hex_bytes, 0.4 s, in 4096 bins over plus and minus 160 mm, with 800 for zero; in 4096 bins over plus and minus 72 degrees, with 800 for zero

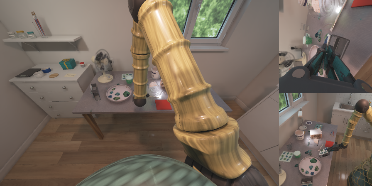R -10 605 624, -6 60 80, 4 80 -60, 4. Base. Head -24 42. Camera 1489, 0 67 74, 100 0 0

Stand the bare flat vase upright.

7FE66E84963E8047FFFFB800800800800800
